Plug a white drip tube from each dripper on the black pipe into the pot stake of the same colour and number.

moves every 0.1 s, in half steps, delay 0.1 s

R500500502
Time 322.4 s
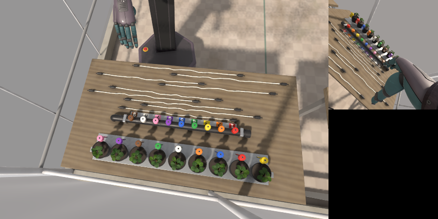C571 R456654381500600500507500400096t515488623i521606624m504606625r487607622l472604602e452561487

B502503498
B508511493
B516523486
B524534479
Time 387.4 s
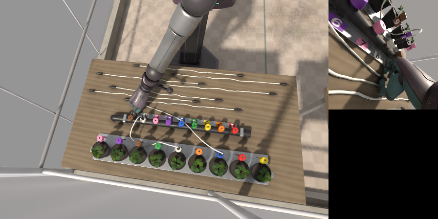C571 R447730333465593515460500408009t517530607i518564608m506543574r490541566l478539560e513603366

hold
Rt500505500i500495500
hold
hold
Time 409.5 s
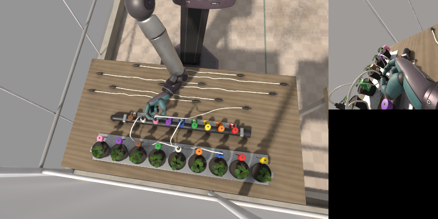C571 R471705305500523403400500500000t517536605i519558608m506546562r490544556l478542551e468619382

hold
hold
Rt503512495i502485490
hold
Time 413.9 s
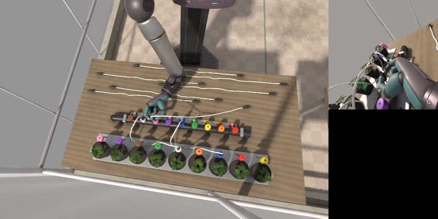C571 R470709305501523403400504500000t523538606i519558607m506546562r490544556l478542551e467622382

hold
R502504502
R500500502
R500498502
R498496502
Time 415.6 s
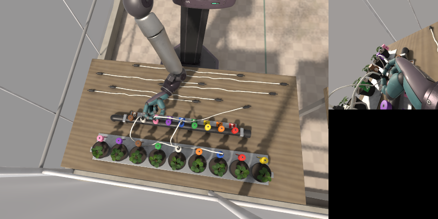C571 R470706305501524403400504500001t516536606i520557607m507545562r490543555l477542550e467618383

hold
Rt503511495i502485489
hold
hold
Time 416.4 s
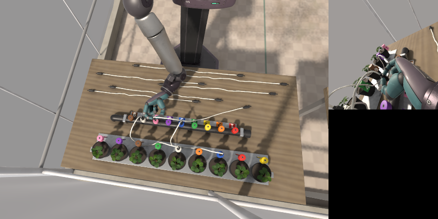C571 R470706305501524403400504500001t517535606i519557607m506545562r490543556l477542550e467618383

hold
hold
hold
hold
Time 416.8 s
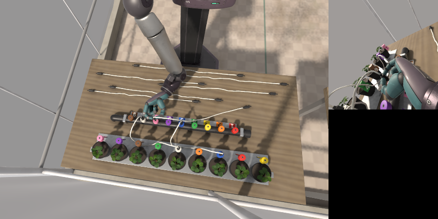C571 R470706305501524403400504500001t517535606i519557607m507545562r490543556l477542550e467618383

hold
hold
hold
R502502500496500503500
R504504499494500503500
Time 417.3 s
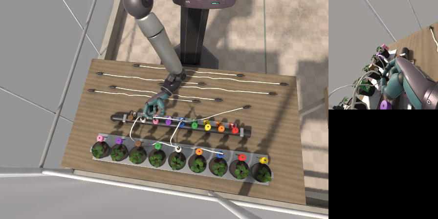C571 R470706305501524403400504500001t517535606i519557607m506545562r490543556l477542550e467618383

R506508499
R504508499496500501500
R502508500
R500508500
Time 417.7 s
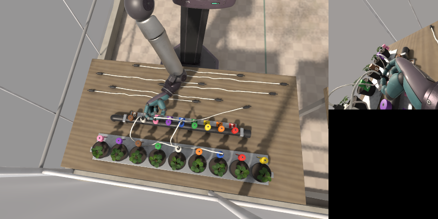C571 R471707305501521402400503500001t517535606i519557607m506545562r490543556l477542550e468621382

R500508502
R501508504
R501510506
R503510508
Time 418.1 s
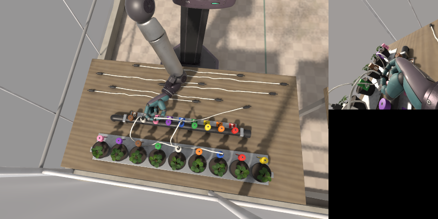C571 R471708305500520402400503500001t517535606i519557607m506545562r490543556l477542550e468623382

R503510508t503515493i504483487
Rt503518490i505481484
Rt503521488i505478482
Rt503524486i506476479
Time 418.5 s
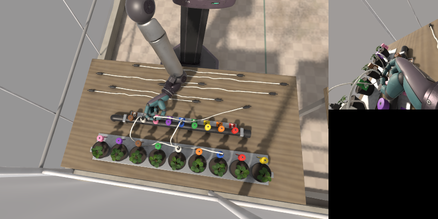C571 R471709305500520402400503500000t518536605i519557607m506545562r490543556l477542550e468623382

Rt504526484i507474477
R505504503500500500500t504527483i507473475
R505506503501500504500
R505508505501498506500i507473474
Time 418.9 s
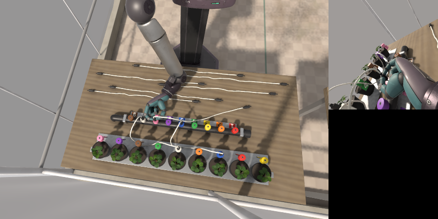C571 R471709305500520402400502500000t519537605i519558607m506545562r490543556l477542550e468624381

R507514505501498508500
R507520505502502510500
R509524505502514510500
R511526504502526510500t501524484
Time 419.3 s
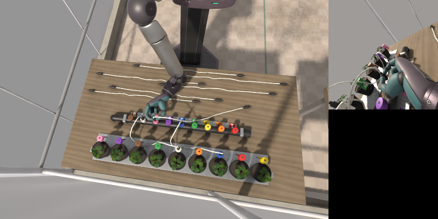C571 R471710305499520402400497501000t521539605i519559607m506545562r490543556l477542550e470626380

R513528504503538506500t501525479i506472478
R513528504503544504500
R512526502502546502500
R510524502502544500500
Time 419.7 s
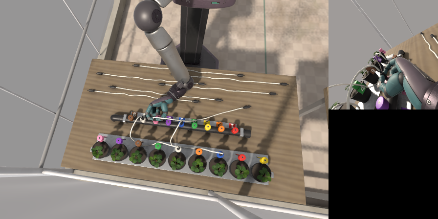C571 R471711305476519405403492522000t524541604i519561607m506545562r490543556l477542550e475633376

R510522502502532498500
hold
hold
hold
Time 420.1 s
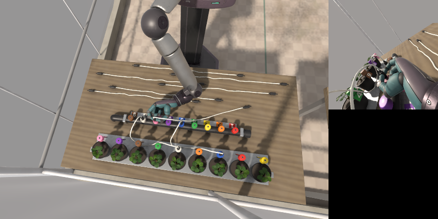C571 R470712305460519410408491539000t524541604i519561607m506545562r490543556l477542550e478637375

hold
hold
hold
hold
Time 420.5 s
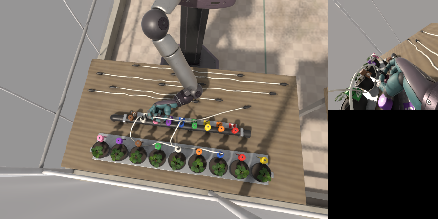C571 R470712305460520410408491539000t524541604i519561607m506545562r490543556l477542550e479637375

R507514503
hold
hold
R507514503505486503500
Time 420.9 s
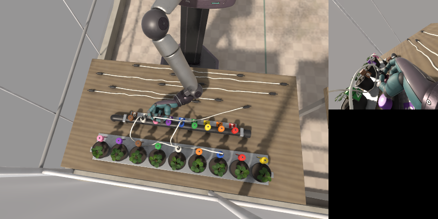C571 R470712305460520410408491539000t524541604i519561607m507545562r490543556l477542550e479637375

R507516503507472507500
R507518505507460507500
R505518505503454504500
R505520507502452500500
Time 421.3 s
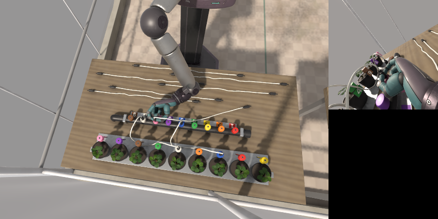C571 R471713305473521406404486524000t524542604i519561607m506545562r490543556l477542550e477634376

R503520508502454500500
R505520507502468498500
R505520507502482498500
hold
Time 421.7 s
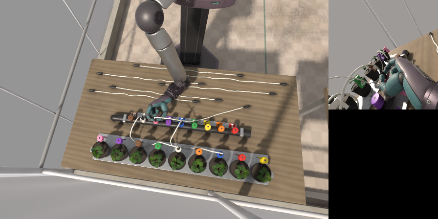C571 R472713305495520402401485502000t524542604i519561607m506545562r490543556l477542550e474630377

hold
hold
R505512505
R503506504
R502502502
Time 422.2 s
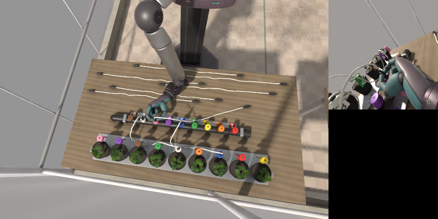C571 R472713305497521402401485500000t524542604i519561607m506545562r490543556l477542550e474629377

R502498502t499518487i505476485
Rt499507496i501490496
Rt500499500i500501500
Rt500497500i500503500
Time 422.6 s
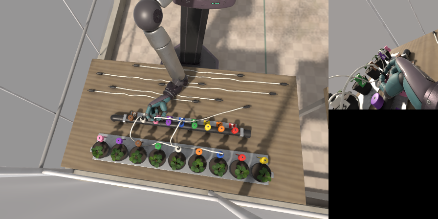C571 R472712305497521402401485500000t524540605i518561607m506545562r490543556l477542550e473628377

Rt501496499i500505500
Rt500497500i500503500
hold
Rt500498500m500500501
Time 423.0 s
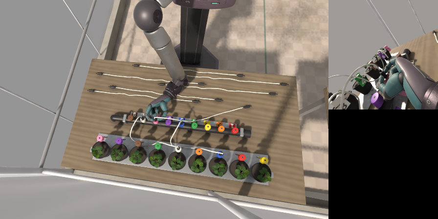C571 R472713305498521402401486499005t524536605i518566607m506545562r490543556l477542550e474629377

R498498502t497495501i500498500m500499505r500499502l500499501
R496492503501502496500t495495501m500499506r500498506l501498505
R494482503504502489500t495495502m500500506r500498505l501499504
R494470503507504483500m500499505l501499503
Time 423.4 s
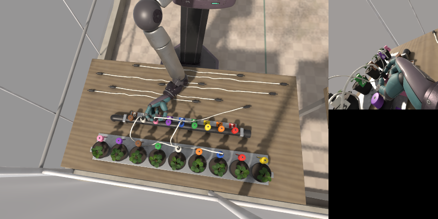C571 R471711305497523403401489500009t519531606i518564607m506544569r490541561l478540554e473627378

R492464503509506478500m500499504r500500502l500500502
R494466503509506480500t499499500m500499504r500500502
R496474503508504485500r500500502l500500502
R498484502t499500500r500500502
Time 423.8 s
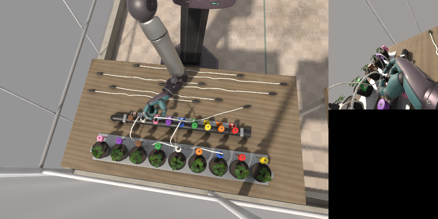C571 R470706305497527404400499503009t518529606i518564607m506543573r490541563l478540556e469618381

R498492502501500496500r500500502l501500502
Rr500500502
Rr500500502l501500502
hold
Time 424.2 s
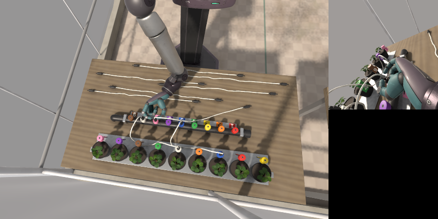C571 R470706305498528404400501503009t518530606i518564607m506543574r490541566l479540559e469617382

hold
hold
R500500500
R498500500
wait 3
R503504504
R505508503t500505500i500496501
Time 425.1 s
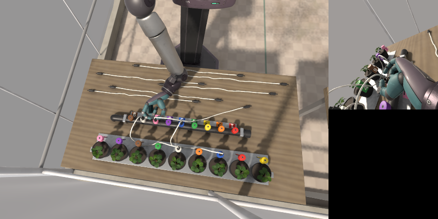C571 R470706305497528404400501503009t518530606i518564607m506543574r490541566l479540559e469617382

R505508503
Ri501495500
Ri501495500
Rt500501500i501495500
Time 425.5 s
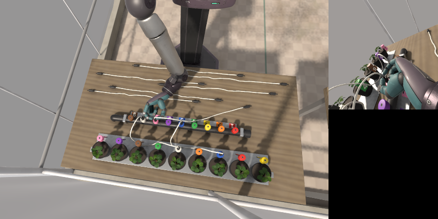C571 R470707305497528404400501503002t518534606i518560608m507543574r490541566l479540559e469618381

Rt500501500i500495500
Rt500502500i500495500
Rt499503500i500495500
Rt500499500i500499500
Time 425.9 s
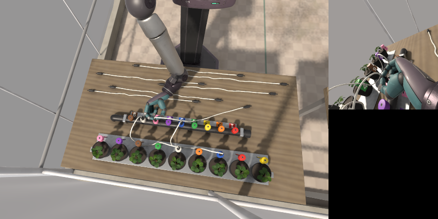C571 R470707306497528404400501503000t517536607i519554609m507543574r490541566l479540559e469618381

Rt500504498i501495497r500500499
Rt501509495i502490494m500500497r500500497l500500498
Rt502513493i503488492
R500500502m500500497r500500497l501500497
R500502502i502489493m500500497r500500497
R501508504t501511494m500500497l501501498
